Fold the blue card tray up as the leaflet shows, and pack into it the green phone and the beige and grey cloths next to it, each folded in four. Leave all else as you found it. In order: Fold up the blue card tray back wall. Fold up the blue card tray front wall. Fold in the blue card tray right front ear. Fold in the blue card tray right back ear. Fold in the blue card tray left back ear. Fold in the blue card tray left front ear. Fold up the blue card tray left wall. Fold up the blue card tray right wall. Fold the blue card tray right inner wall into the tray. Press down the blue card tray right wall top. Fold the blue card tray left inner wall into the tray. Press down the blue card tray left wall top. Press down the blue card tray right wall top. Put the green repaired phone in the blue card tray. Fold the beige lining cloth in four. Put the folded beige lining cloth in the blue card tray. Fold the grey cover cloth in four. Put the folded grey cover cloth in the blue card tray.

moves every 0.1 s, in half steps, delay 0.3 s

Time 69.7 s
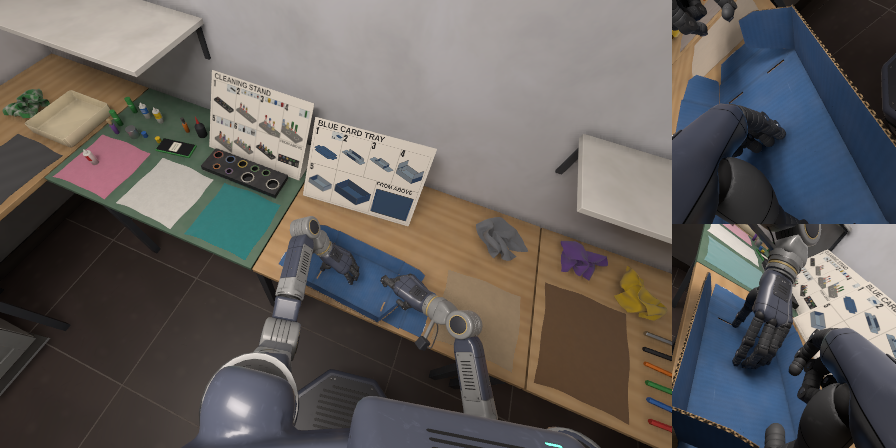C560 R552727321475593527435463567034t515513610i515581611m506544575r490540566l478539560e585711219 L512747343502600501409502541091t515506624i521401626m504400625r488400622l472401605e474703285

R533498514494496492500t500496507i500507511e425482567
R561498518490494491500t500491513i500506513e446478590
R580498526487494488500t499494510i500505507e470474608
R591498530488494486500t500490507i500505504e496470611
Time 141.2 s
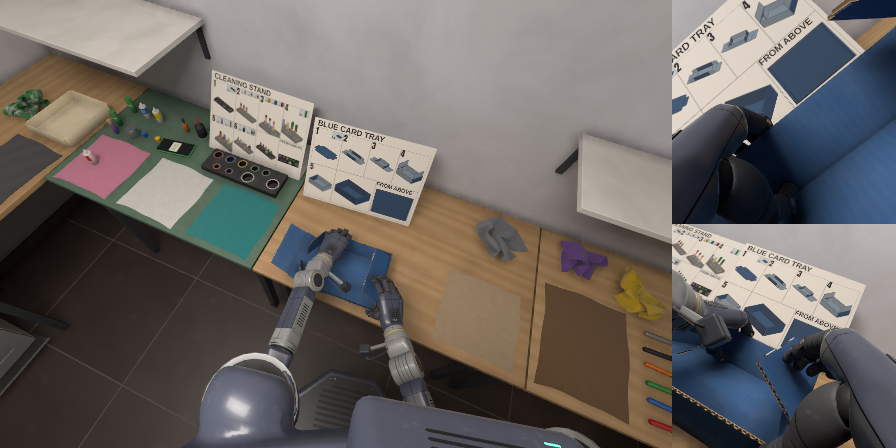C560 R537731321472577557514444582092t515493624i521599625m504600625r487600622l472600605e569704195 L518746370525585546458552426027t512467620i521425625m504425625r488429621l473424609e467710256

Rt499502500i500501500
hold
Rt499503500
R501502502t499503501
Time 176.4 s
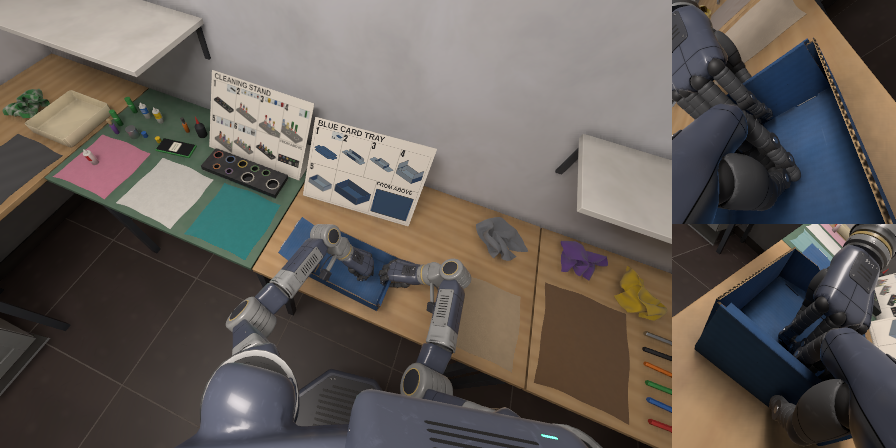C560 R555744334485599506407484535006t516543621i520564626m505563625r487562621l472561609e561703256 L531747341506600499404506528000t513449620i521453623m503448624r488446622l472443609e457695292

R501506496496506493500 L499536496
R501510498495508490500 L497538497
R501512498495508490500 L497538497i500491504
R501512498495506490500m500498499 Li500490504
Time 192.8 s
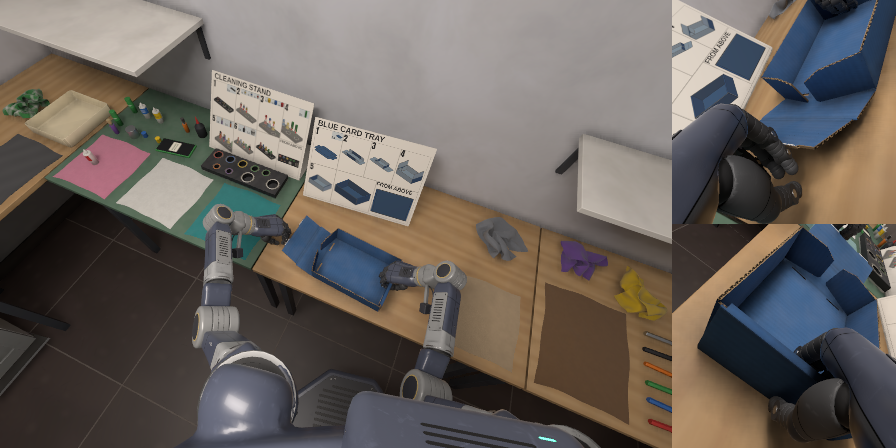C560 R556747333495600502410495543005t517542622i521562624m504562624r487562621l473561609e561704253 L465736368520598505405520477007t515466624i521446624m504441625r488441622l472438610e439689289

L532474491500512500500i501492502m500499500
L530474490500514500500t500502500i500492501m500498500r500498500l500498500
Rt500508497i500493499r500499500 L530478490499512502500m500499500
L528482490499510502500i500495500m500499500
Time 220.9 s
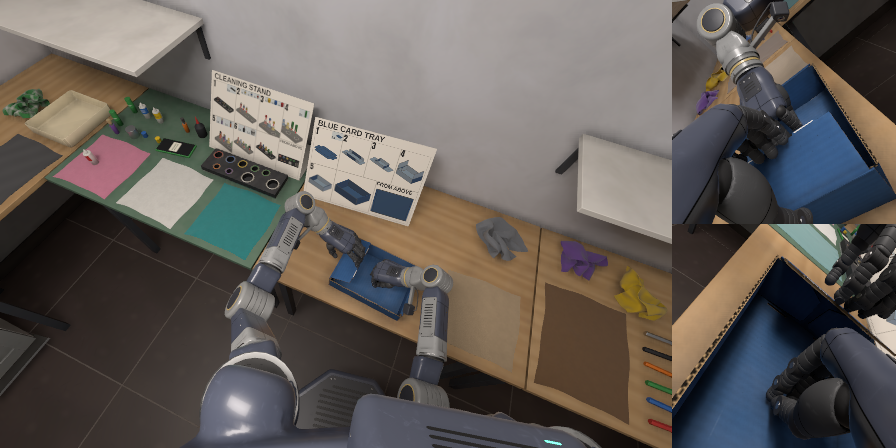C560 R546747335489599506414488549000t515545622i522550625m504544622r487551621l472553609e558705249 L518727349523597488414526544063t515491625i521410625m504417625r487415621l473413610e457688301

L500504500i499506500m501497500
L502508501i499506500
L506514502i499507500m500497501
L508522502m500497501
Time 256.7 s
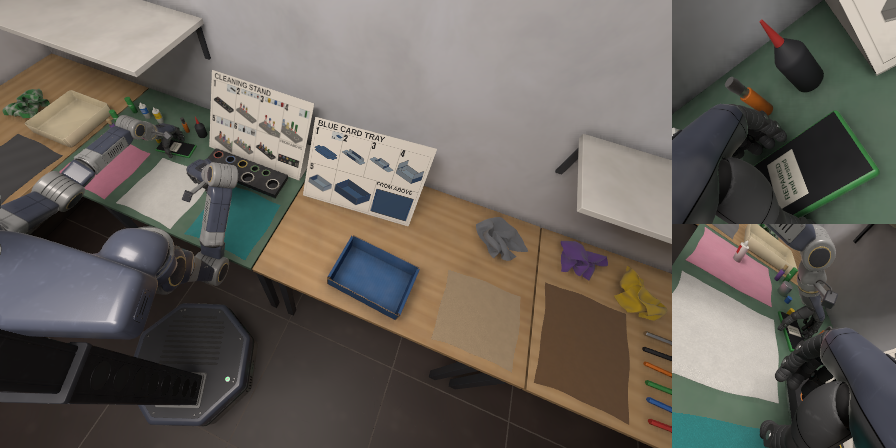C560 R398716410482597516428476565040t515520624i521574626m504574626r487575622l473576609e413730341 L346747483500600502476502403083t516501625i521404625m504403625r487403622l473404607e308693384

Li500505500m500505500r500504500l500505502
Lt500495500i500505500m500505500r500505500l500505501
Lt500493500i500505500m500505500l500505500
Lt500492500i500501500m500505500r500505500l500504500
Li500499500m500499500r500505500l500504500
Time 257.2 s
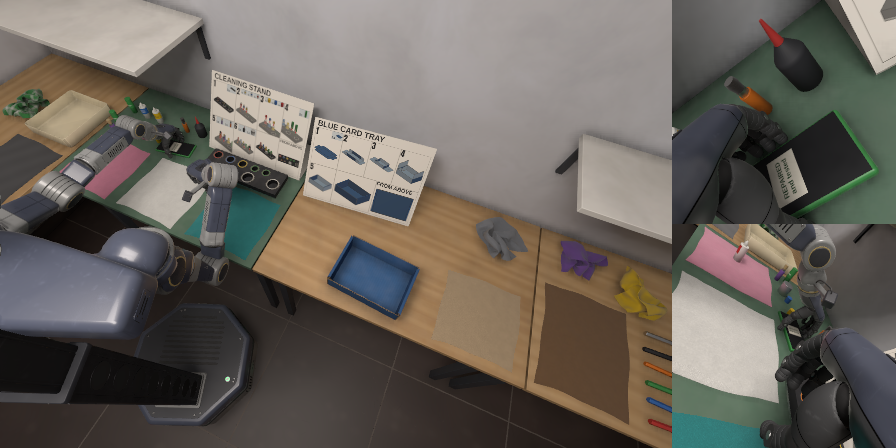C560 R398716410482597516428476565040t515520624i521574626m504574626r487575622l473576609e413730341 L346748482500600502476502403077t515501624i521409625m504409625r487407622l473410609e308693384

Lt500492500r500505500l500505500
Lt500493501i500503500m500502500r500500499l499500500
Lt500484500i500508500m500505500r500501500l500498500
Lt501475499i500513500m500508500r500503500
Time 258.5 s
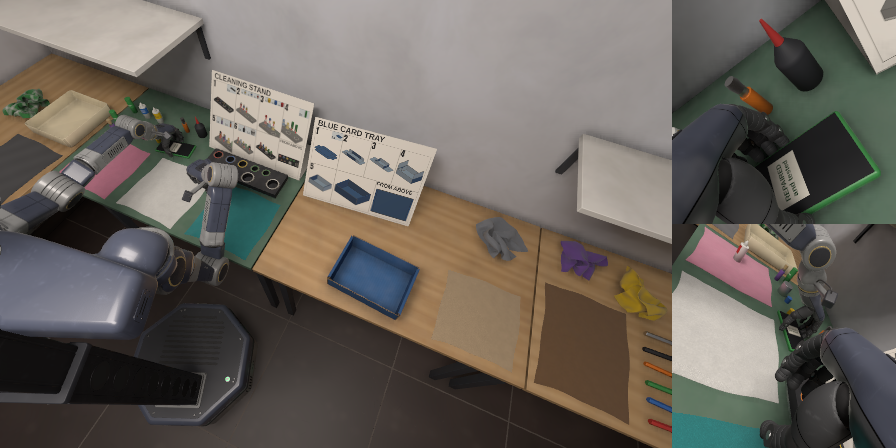C560 R398716410482597516428476565040t515520624i521574626m504574626r487575622l473576609e413730341 L346747482500600501476501403067t515495624i521413626m504413625r487413622l472416609e308693384

L500472494
L502462492
L502458492
L500462492
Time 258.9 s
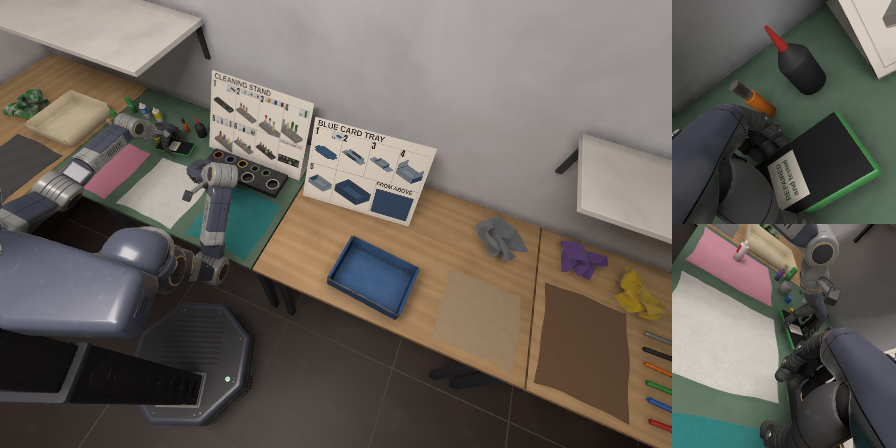C560 R398716410482597516428476565040t515520624i521574626m504574626r487575622l473576609e413730341 L346744482500600502476502403067t516494624i521413626m504413625r487413622l472416609e307693384

L500476494
hold
hold
Li499513499
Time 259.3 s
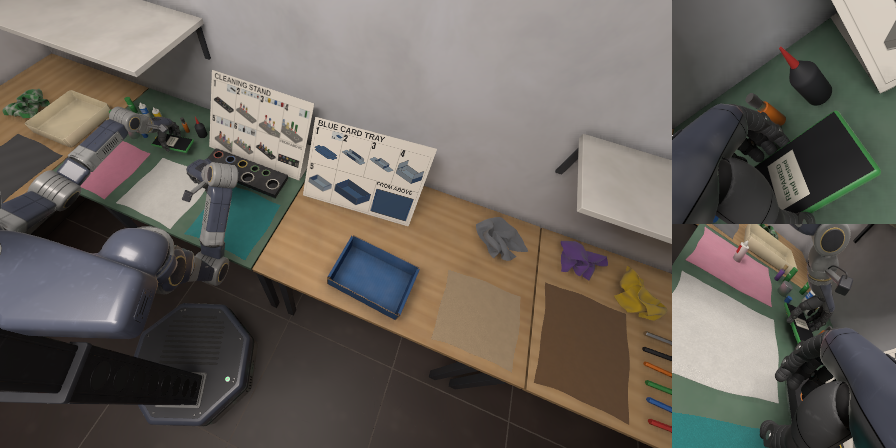C560 R398716410482597516428476565040t515520624i521574626m504574626r487575622l473576609e413730341 L347737481500600502476502403067t516494624i521413626m504413625r487413622l472416609e305693384

hold
hold
L499496496
L497496495
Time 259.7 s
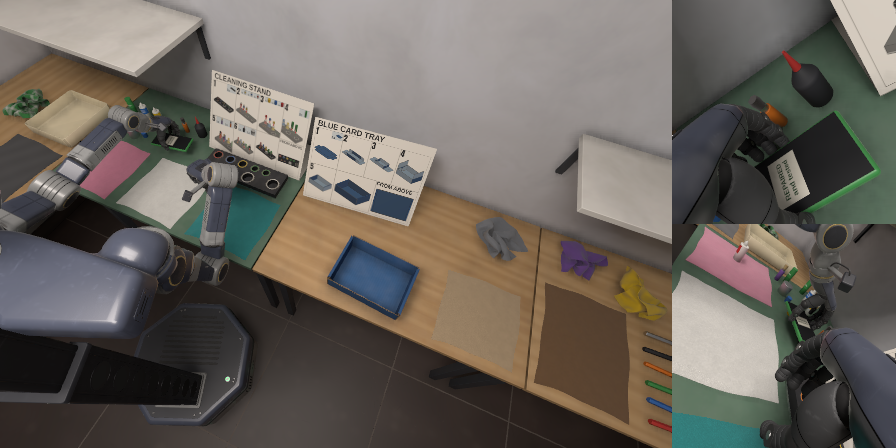C560 R398716410482597516428476565040t515520624i521574626m504574626r487575622l473576609e413730341 L347737481500600502476502403067t516494624i521413625m504413625r487413622l472416609e305693385

hold
hold
hold
R498498499500502500500 L495488488e487500500
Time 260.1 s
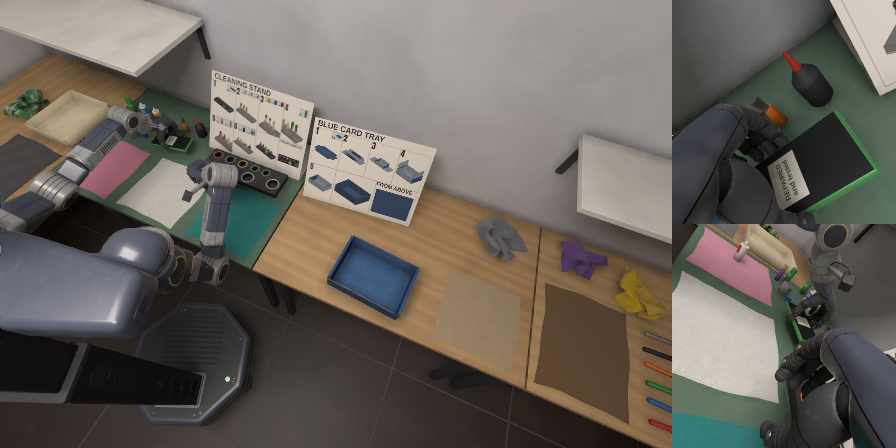C560 R398716410482597516428476565040t515520624i521574626m504574626r487575622l473576609e413730341 L347736481500600502476502403067t516494624i521413625m504413625r487413622l472416609e305693384

R500496500498504499500 L488478478e474508496
R500494500499506498500 L479466466
R498494501499510498500 L472458454
R498494501497512497500 L464456447t499474497r501504500
R499492502496512499500 L457460443500498500500
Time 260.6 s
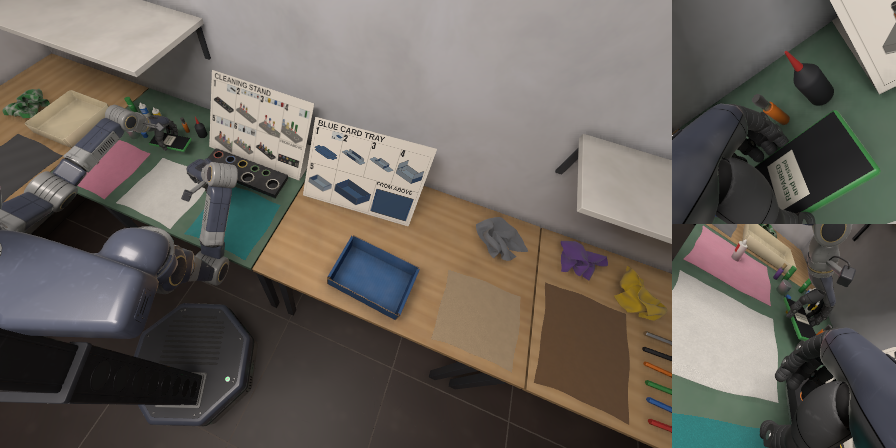C560 R398715410482597516430476567040t515520624i521574626m504574626r487575622l473576609e413730342 L345734478500600502476502403067t516494624i521413625m504413625r487413622l472416609e299696383

R501492502496512499500 L455470441
R501492502497512497500 L454480438500498500500
R499492502497512497500 L450486437500496500500
R497492503497512497500 L446488436e461530463
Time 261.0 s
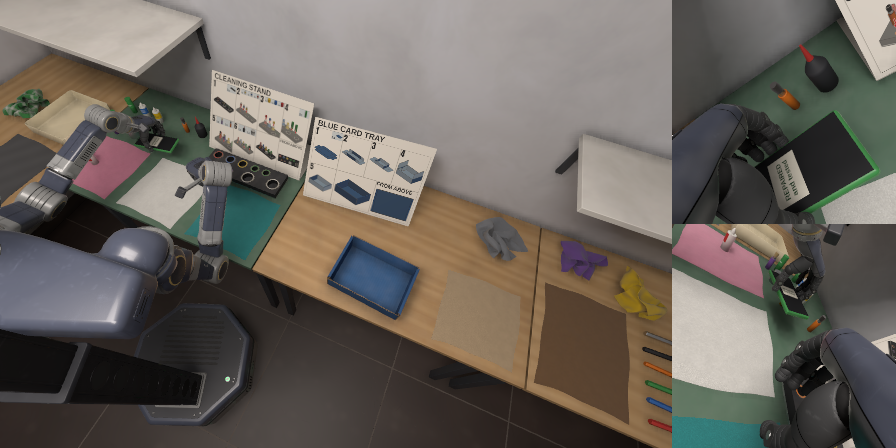C560 R398714411485598515436479574040t515520624i521574626m504574626r487575622l473576609e412730343 L337725466500600503477503403067t515494624i521413625m504412625r488413622l472416609e289703377

R499492504497512497500 L446488438498498501500e461526463
R499492502497512497500 L446488438498498501500e467524463
R499492502497512497500 L445488440498496499500
R499492502497512497500 L443490441
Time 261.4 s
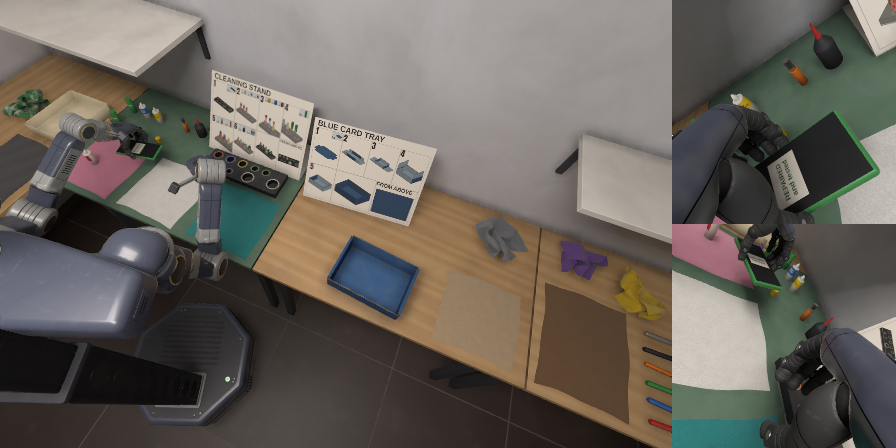C560 R398713412488598513441482579040t515520624i521574626m504574626r487575622l473576609e412729344 L327722455500600504479504402067t515494624i521413625m504412625r488413622l472416609e283709370

R501492504496512499500 L441492440498498499500
R501492504496512499500 L438494442499498502500
R501492504497514497500 L436496443499496502500
R499492502497514497500 L434498442
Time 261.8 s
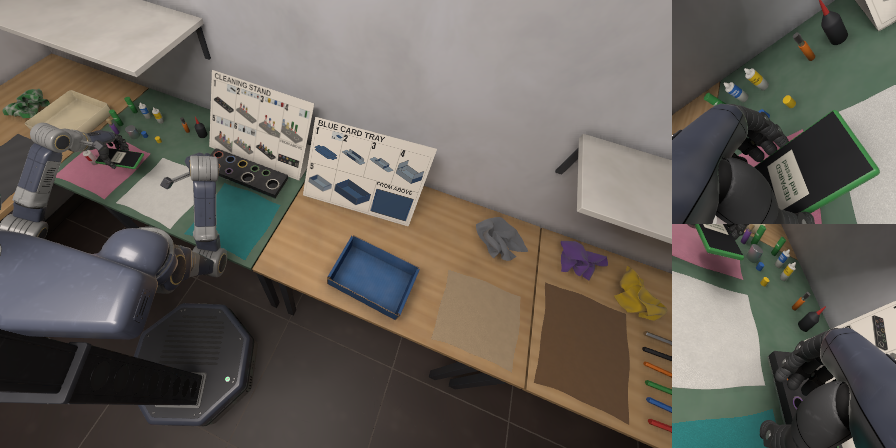C560 R398711413492599511450486585040t515520624i521574626m504574626r487575622l473576609e411728347 L313720440500600503482503402067t515494624i520413625m504412625r488413622l472416609e275717358

R499492502497512497500 L432496442498498499500
R501492504499510498500 L432494442498496499500
R501492504499510498500 L436492447e487510459
R499494502496510499500 L443494454e488506465
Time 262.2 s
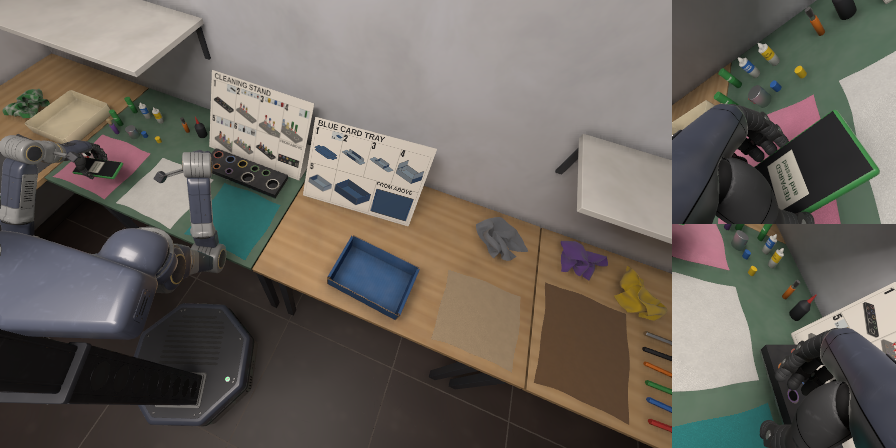C560 R398710414495599509459490590040t515520624i521574626m504574626r487575622l473576609e411727350 L299720427500600504484504401067t515494624i520413625m504412625r488413622l472416609e272722346

R500496500496508499500 L457496464499498502500e494506473
R501496498 L472496475e496506484
R501498498500502500500 L488496486
hold
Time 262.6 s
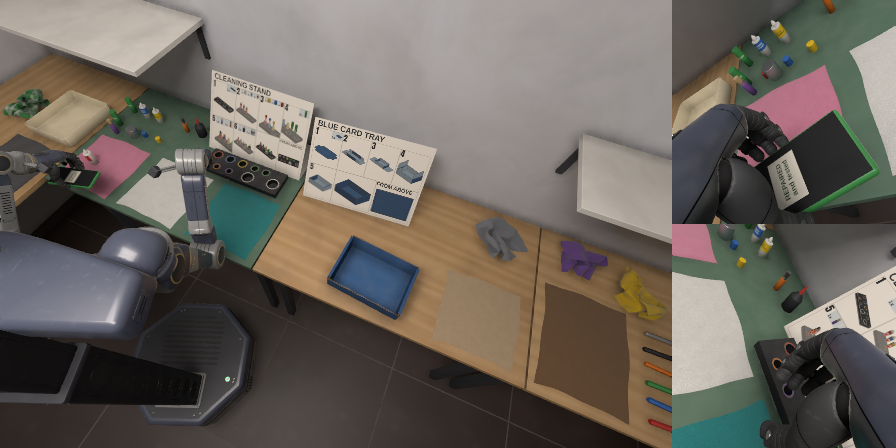C560 R398708415497600507465492594040t515520624i521574626m504574626r487575622l473576609e410725352 L285719417500600503486503401067t515494624i520413625m504412625r488413622l472416609e271725338

L501498498
L501498498
hold
hold
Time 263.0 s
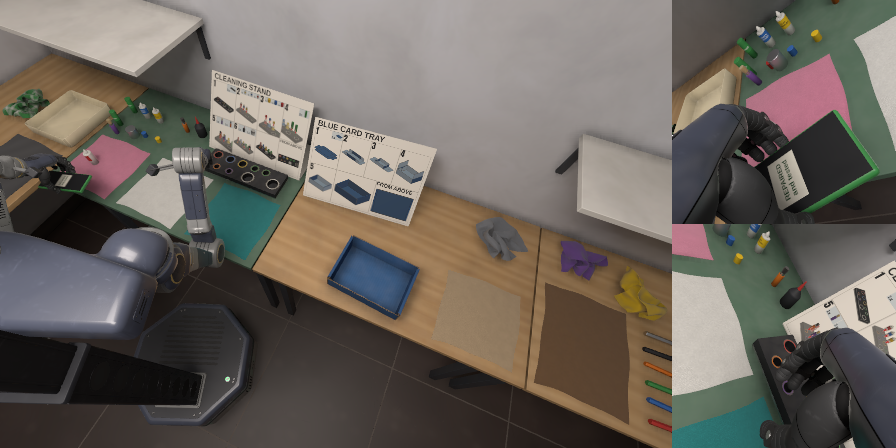C560 R397708415497600506467493594040t515520624i521574626m504574626r487575622l473576609e410725352 L283718414499600503486503401067t515494624i520413625m504412625r488413622l472416609e271725337

R503498497 L502498499
Lt501475498i500514500m501508499r499504500
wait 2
B499498498
B496491494
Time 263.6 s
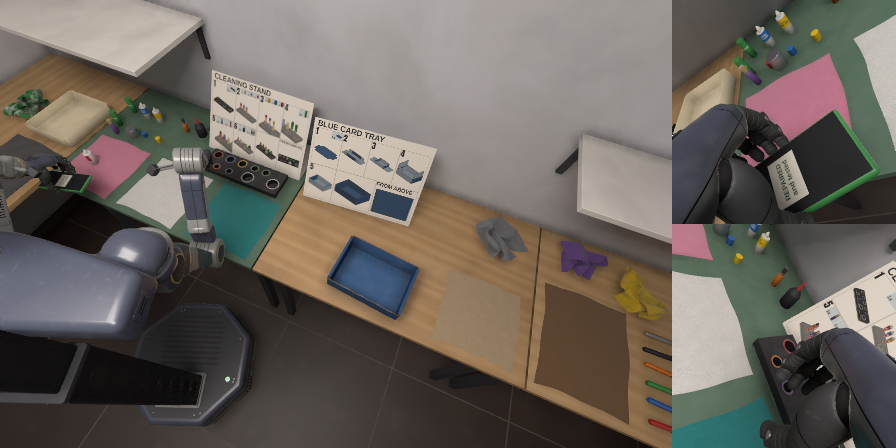C560 R398708415497600506467493594040t515520624i521574626m504574626r487575622l473576609e410725352 L283719414499600503486503401067t515494624i521413625m504412625r487413622l472416609e271725337

B493480487
L507494496500500500500 B489470480
B484461474
B481454469
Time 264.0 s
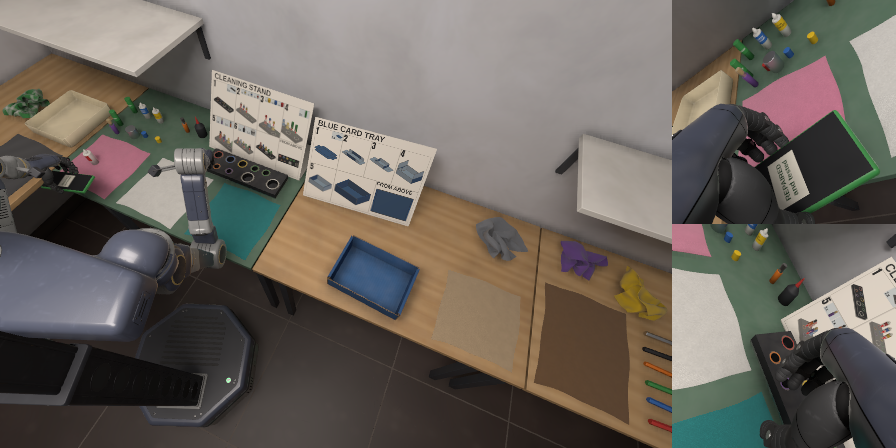C560 R401708414498600506468493594040t515520624i521574626m504574626r487575622l473576609e412725351 L286719414500600503485503401067t515494624i521413626m504412625r487413622l472416609e273725337

B479448465
B477444461
B475441459
B474440458
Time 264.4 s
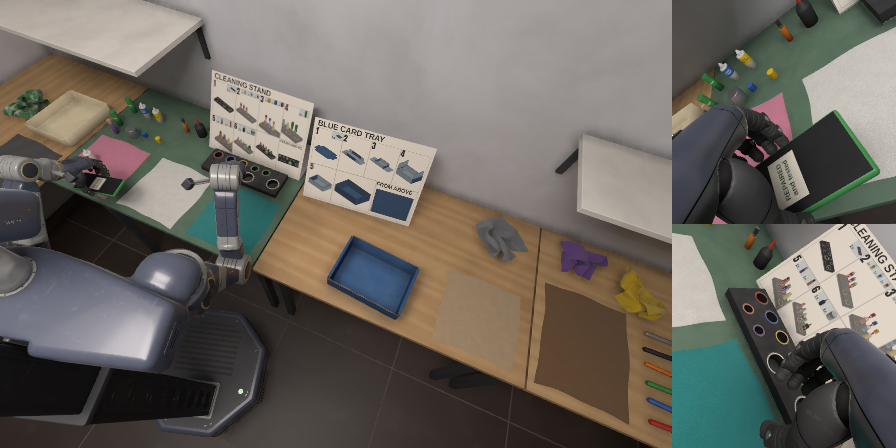C560 R430708401498600507476493597040t515520624i521574626m504574626r487575622l473576609e432725339 L315719412500600503477503403067t515494624i521413626m504412625r487413622l472416609e292725336

B475441459
B476443461
R498498499 B478446464
B480452467
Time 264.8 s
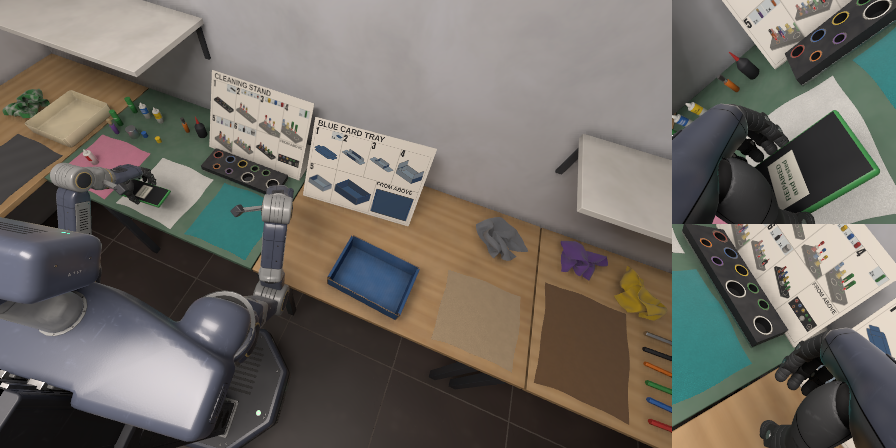C560 R473708375499600507490493599040t515520624i521574626m504574626r487575622l473576609e469725311 L361718402500600503463503407067t515494624i521413626m504412625r487413622l472416609e330725329

B483460472
B487468478
B491477484
L496500501 B495487490
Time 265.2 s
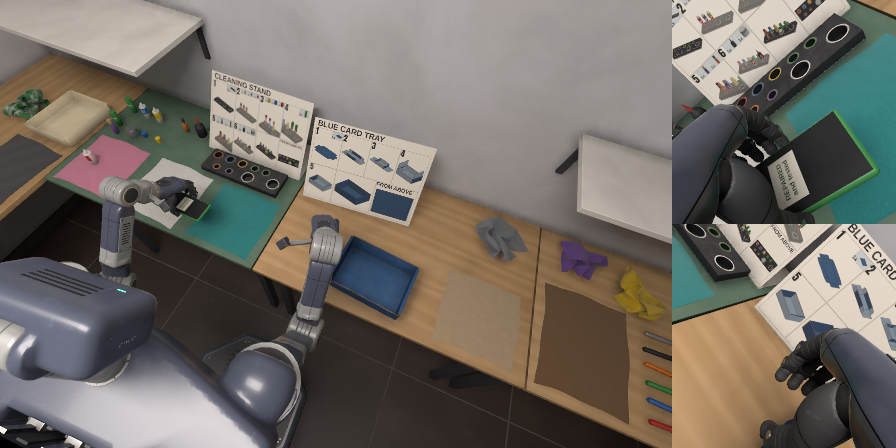C560 R499708354499600507499493600040t515520624i521574626m504574626r487575622l473576609e487725293 L390718391500600503455503411067t515494624i521413626m504412625r487413622l472416609e350725323

B499494497
B501494500
B501489501
B502481501
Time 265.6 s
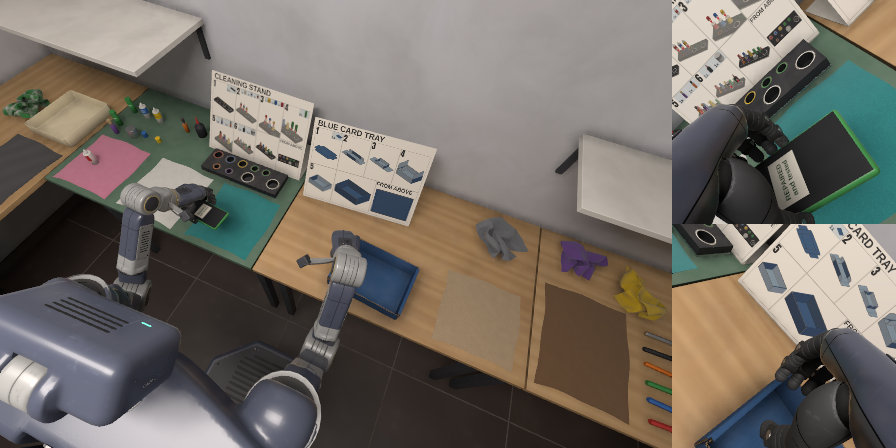C560 R510708344499600507504493600040t515520624i521574626m504574626r487575622l473576609e498725282 L403718386500600503451503413067t515494624i521413626m504412625r487413622l472416609e363725319

B502473500
B503465500
B504459501
B504454501
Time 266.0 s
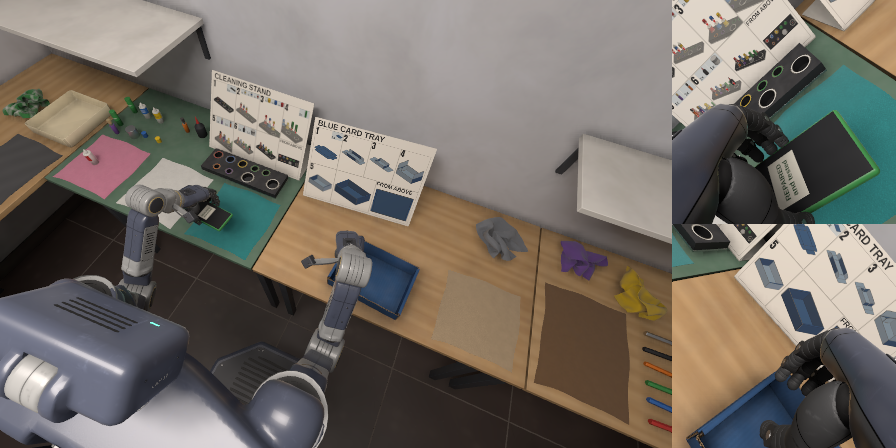C560 R517708342500600507503493600040t515520624i521574626m504574626r487575622l473576609e506725279 L410719384501600502451503413067t515494624i521413626m504412625r487413622l472416609e370725316

B504450501
B505445501
B506440501
B506436501
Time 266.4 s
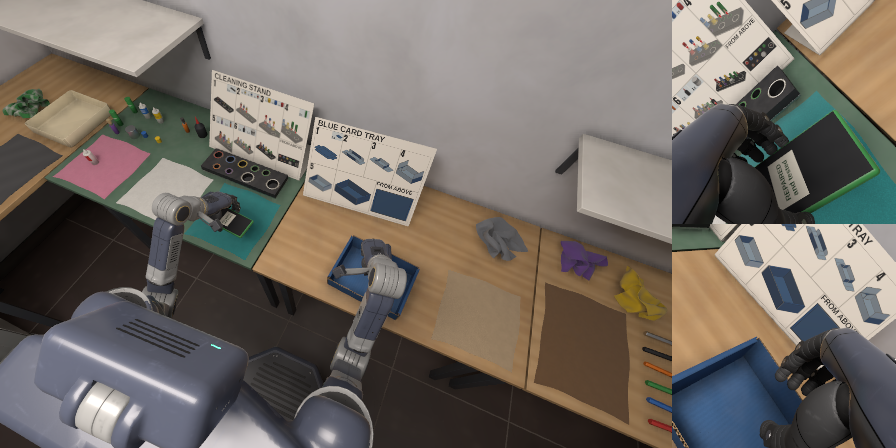C560 R536708336500600507503493600040t515520624i521574626m504574626r487575622l473576609e525725273 L429719378501600502451503413067t515494624i521413626m504412625r487413622l472416609e389725310

B506434501
B506432501
B506430501
B506430501
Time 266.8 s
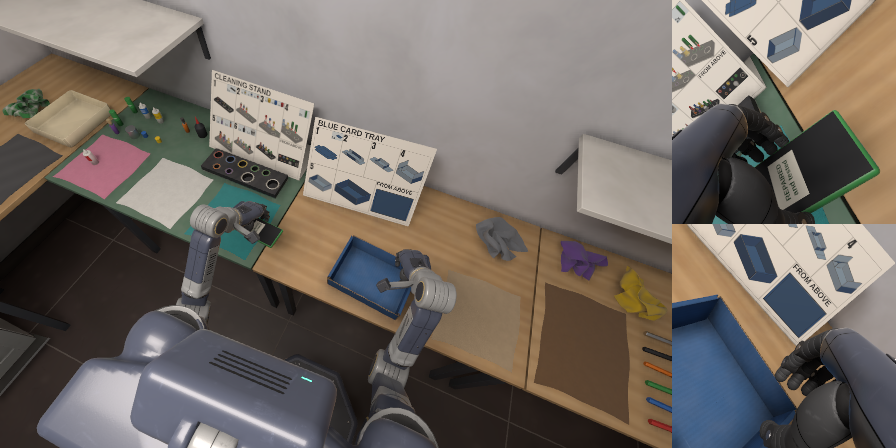C560 R563708328500600507503493600040t515520624i521574626m504574626r487575622l473576609e551725265 L455719369501600503452503413067t515494624i521413626m504412625r487413622l472416609e416725301

Lt500475497m499508499r501504500 B506430501
B507431501
B507433501
B506435501
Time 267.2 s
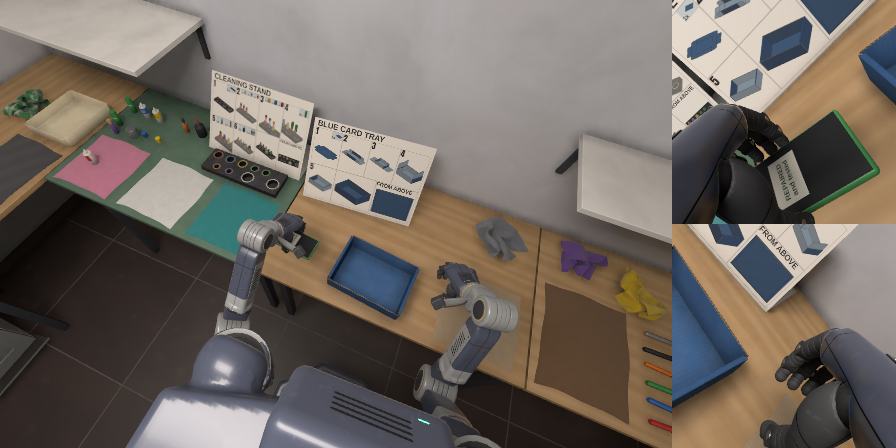C560 R592708318500600507503493600040t515520624i521574626m504574626r487575622l473576609e581725255 L484719359501600503452503412067t515494624i521413626m504412625r487413622l472416609e445725291

B505438501
B505442500
B505447500
B504452501
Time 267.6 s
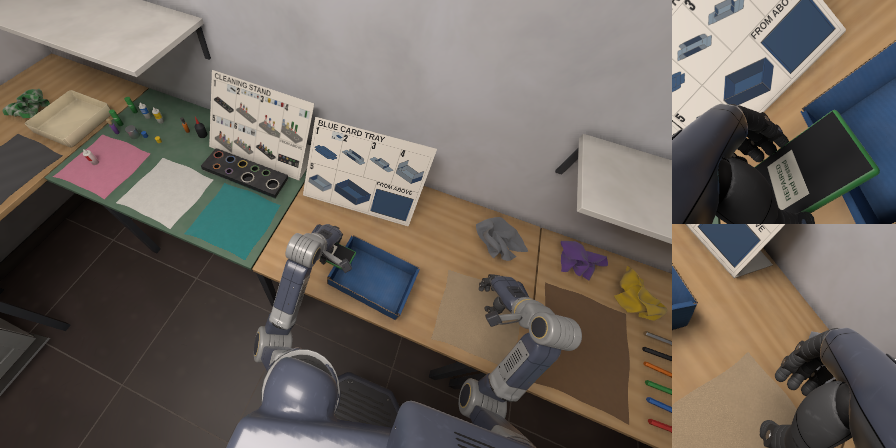C560 R620708310500600507502493600040t515520624i521574626m504574626r487575622l473576609e609725247 L512719350501600503452503412067t515494624i521413626m503412625r487413622l472416609e473725282

B504458501
B503464501
B503470500
B502477500
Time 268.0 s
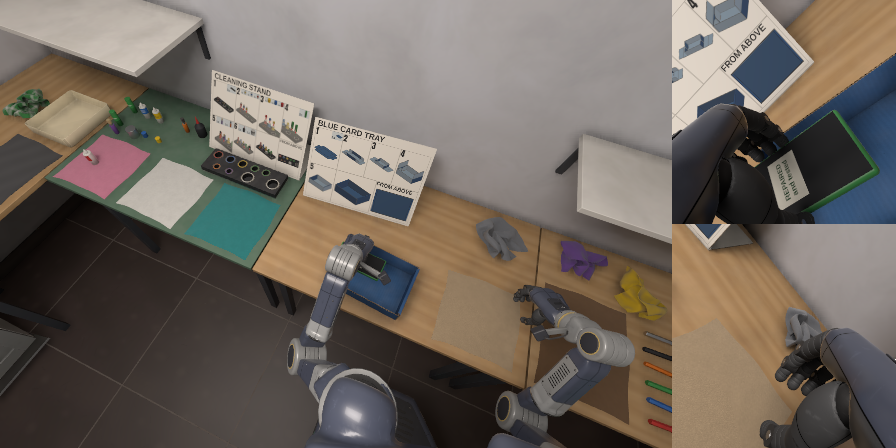C560 R641708303499600507502493600040t515520624i521574626m504574626r487575622l473576609e629725240 L533718343501600503452503412067t515494624i521413626m503412625r487413622l472416609e494725275

B501484500
B501492500
hold
hold
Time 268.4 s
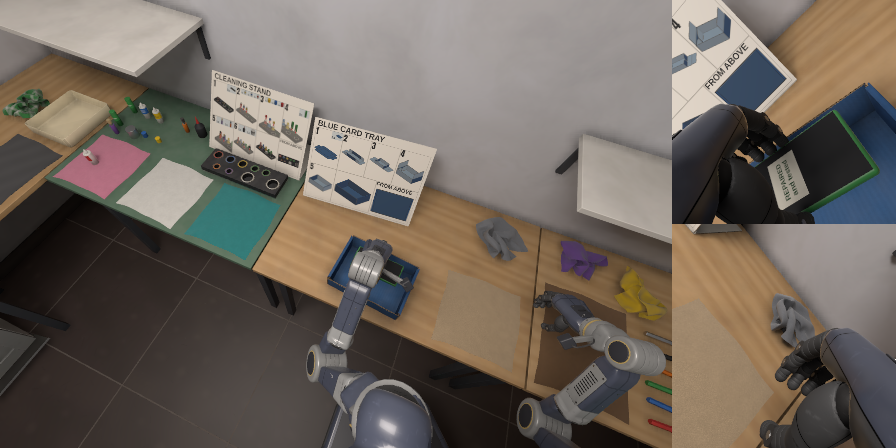C560 R650708300499600507502493600040t515520624i521574626m504574626r487575622l473576609e638725237 L542718340501600503452503412067t515494624i521413626m503412625r487413622l472416609e502725272

hold
hold
hold
hold
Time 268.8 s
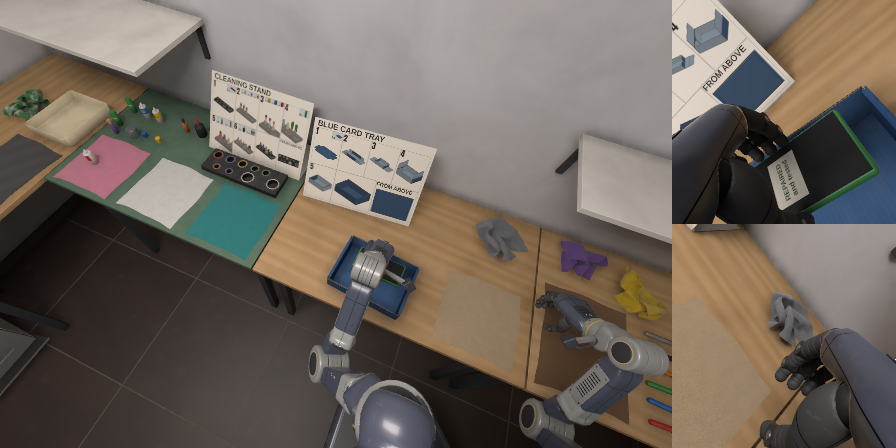C560 R651708300500600507502493600040t515520624i521574626m504574626r487575622l473576609e640725237 L543719340501600503452503412067t515494624i521413626m503412625r487413622l472416609e504725272

hold
hold
L498512499
L496530499
L497552497500502500500
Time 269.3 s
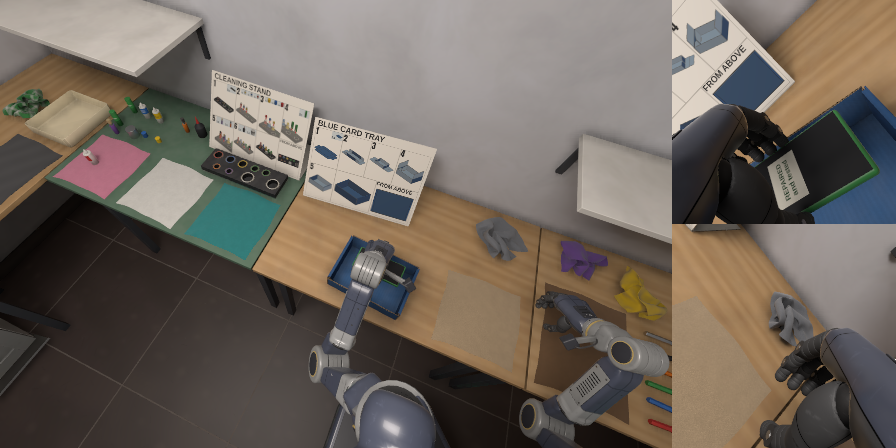C560 R651708300500600507502493600040t515520624i521574626m504574626r487575622l473576609e640725237 L543719340501600503452503412067t515494624i521413626m503412625r487413622l472416609e504725272

L497570497
L497576497499502502500
L497574497
L497558497
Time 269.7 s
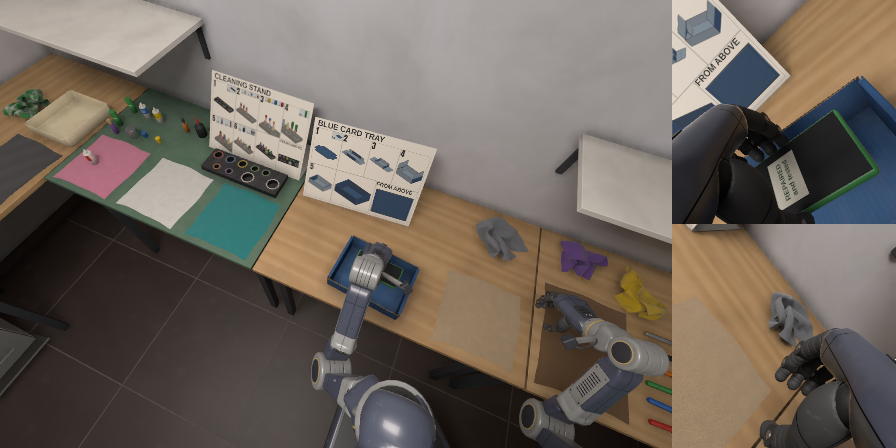C560 R651708300500600507502493600040t515520624i521574626m504574626r487575622l473576609e640725237 L542728340501600502452502413067t515494624i521413626m503412625r487413622l472416609e508730263

L499540496t499475497i501514499m501508499
L501524498
L501514498
L501508498
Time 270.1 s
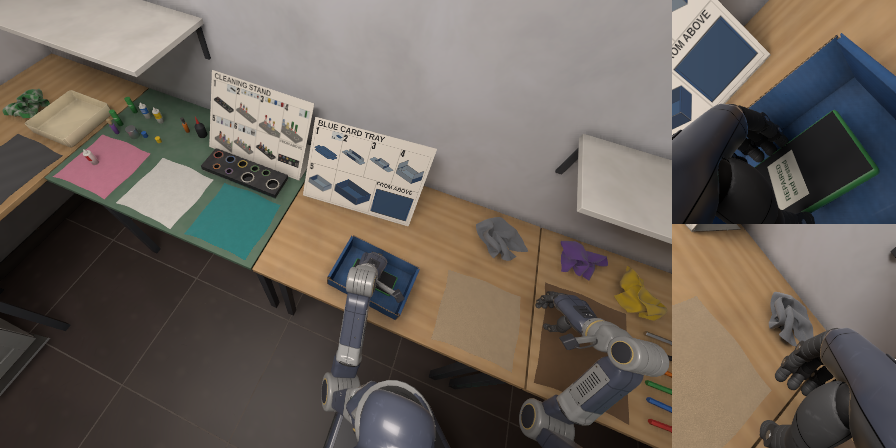C560 R651708300500600507502493600040t515520624i521574626m504574626r487575622l473576609e640725237 L542742340500600502451502413067t515494624i521413626m503412625r487413622l472416609e513733255

L501508498
L501504498
hold
hold
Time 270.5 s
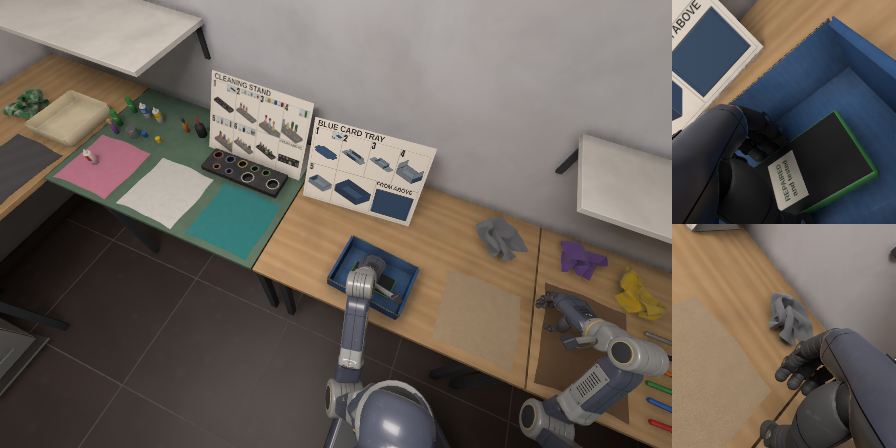C560 R651708300500600507502493600040t515520624i521574626m504574626r487575622l473576609e640725237 L542746340500600502451502413067t514494624i522413625m504412625r488413622l472416609e515734252

Lt500487500i500506500m500504500r500502500
L501500498t500499500i500499500m500500501r500500501
L501498498t500501500i500498500m500498500r500498500l500498500
L501494498t500502500i500497500m500497500r500497500l500497500
L501482498t500503500i500497500m500496499r500496500l500495500
L499468498t500507500i500494500m500493500r500493500l500491498
L498452499t501505500m500495500r500495500l500492497
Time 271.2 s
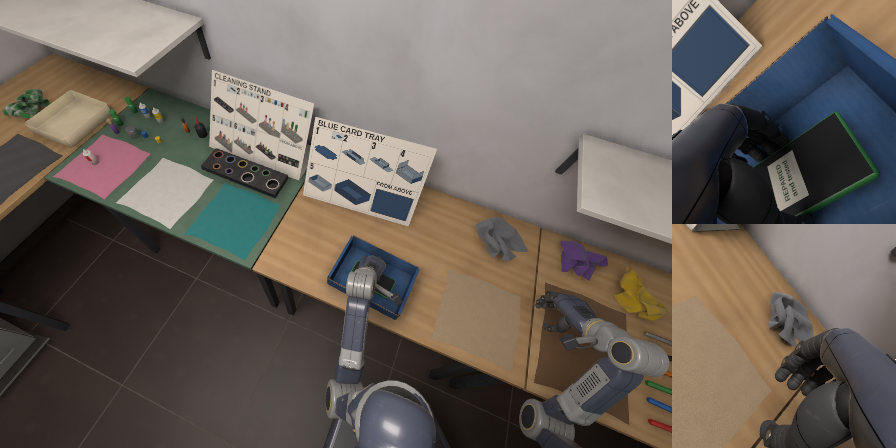C560 R651708300500600507502493600040t515520624i521574626m504574626r487575622l473576609e640725237 L542747340500600502451502413070t514496624i522412625m504411626r488411622l472416609e515734252

L500436500t501501500i500498500m500499500r500498500l500495498e468482545
L508418494e462476557
L519408485t500495500i499504500m500504500r500503500l499500500
L534428483t500495501i499502500m500501500r500504500l499500500
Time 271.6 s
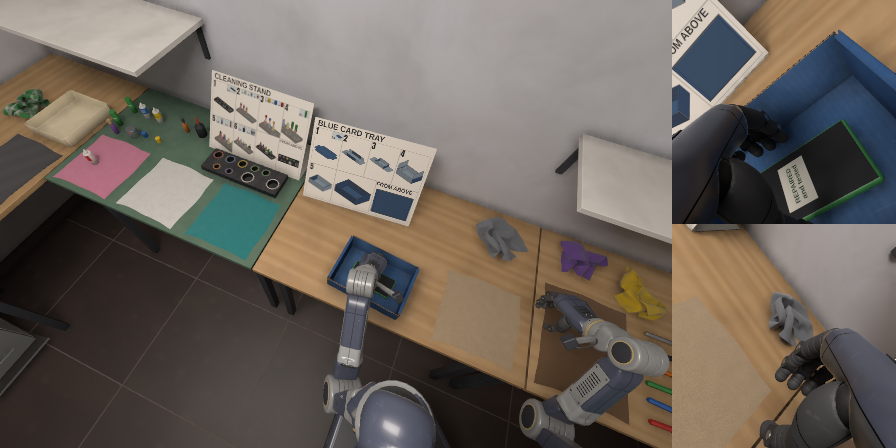C560 R651708300500600507502493600040t515520624i521574626m504574626r487575622l473576609e640725237 L542740340500600502451502413082t514502624i522406625m504405625r488405622l472407608e513733256

L540456485500502500500t500487501i499506501m500503500l500499500
L526480489t500496500i500502500m500501500l500498499
Lt500491500i500505500m500503500
Lt500506499i500498499m500501500
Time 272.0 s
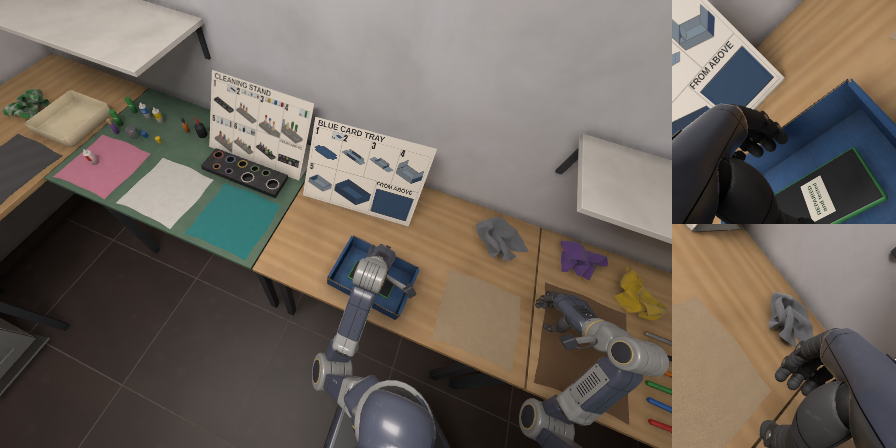C560 R651708300500600507502493600040t515520624i521574626m504574626r487575622l473576609e640725237 L547722338500600502451502413075t515497625i521408625m504407625r488408622l472409609e507727270

Ll500501500
hold
Lt500503500l501502501
R502502501 L519500499500504500500t500496500i500503500m500501500r500503500l500502501
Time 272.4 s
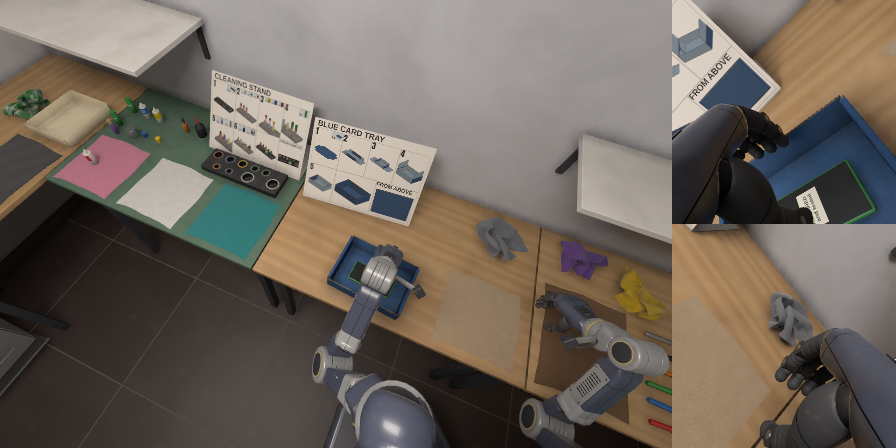C560 R651708300500600507502493600040t515520624i521574626m504574626r487575622l473576609e640725237 L549721337500600502450502413067t515492625i521411625m504410625r488409622l472407608e507727271

R504508507 L550502500500508500500t501489501i500506501m500502500
R510518516498502499500i500499500m500499500r500499500 L575504502500510500500t500494500i500506500m500505500r500504500l500505501
R515528521 L591506504500510500500t500497500i500505500m500505500r500504500
R515536526498502499500t500501500l500499500 L596506508500510500500t500497500i500504500m500505500r500504500l500506500
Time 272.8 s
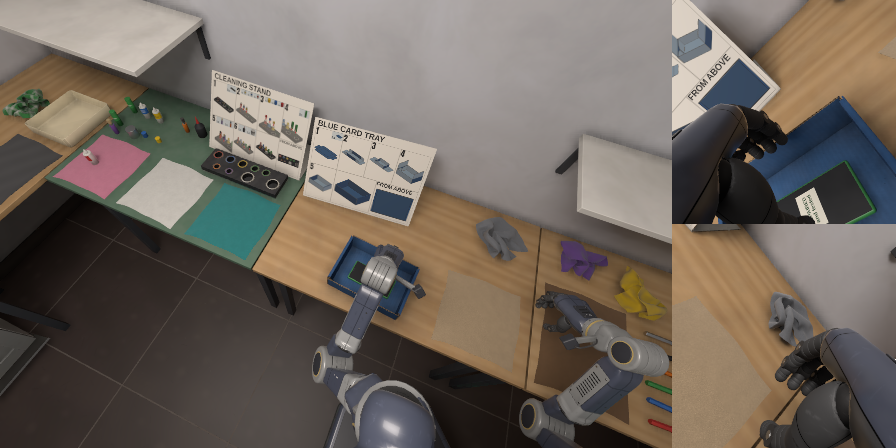C560 R651708301500600507502493600040t515520624i521574626m504574626r487575622l473576609e640725237 L552721337500600502449502414070t515495624i521411625m504410625r488410622l473409609e508726273

R516542530498504501500i500499500r500499500 L595506510501510498500i500505500m500505500r500504500l500505500e525480541
R515544532t500503500i500498500m500499500r500499500l500498500 L593510509501510498500t500496500i500505500m500505500r500505500l500504500e526480539
R514546531500504500500t501507499i500495499m500497499 L590514506501512498500t500497500i500505500m500505500r500505500l500504500
R512546529498504499500t500502500i500498500m500499500r500499500 L589518504502512499500t500497500i500505500m500505500r500505500l500505500
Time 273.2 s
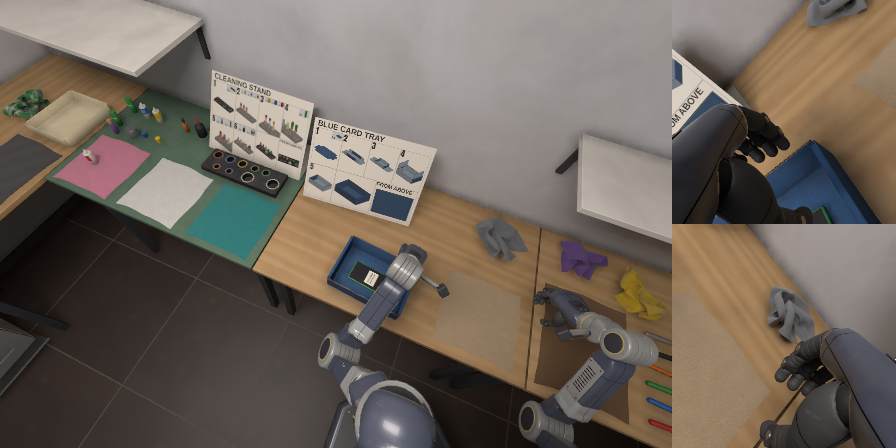C560 R654715306500600505504495600039t515520624i521573626m504573626r487574622l473576609e640726235 L572722339500600501442501419057t515488625i521417625m504416625r488415622l473416609e513723282

R509548526498502499500i500501500m500499500r500499500 L590526500502510499500t500496500i500505500m500505500r500505500
R508550523500502500500i500501500r500498500l500499500 L585534496501508498500t500496500i500505500m500505500r500505500l500505500
R506550523500502500500 L576542496500508500500t500496500i500505500m500505500r500506500l500504500
R505548518i500499500m500499500 L560548495500508500500t500496500m500505500r500506500l500504500
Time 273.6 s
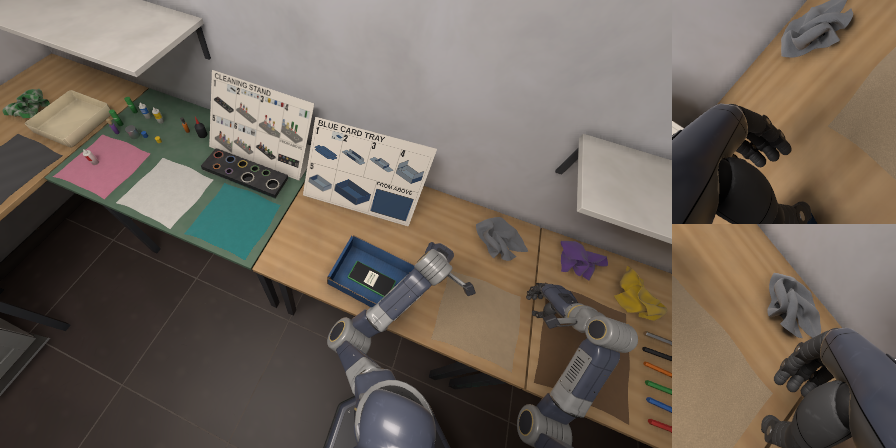C560 R657726313499600503506497600032t515524624i521570625m504571625r487573621l473574609e639728233 L593726341500600501435501424047t515485625i521424625m504422625r488421622l472421609e521719288

R502546513 L537550496t500495500
R502540509 L520546498502502499500t500496500i500502500m500501500
R501528502 L509538497t500489498i500506499m500503499
R502516501 L503524497t500499500i501500500m500501500
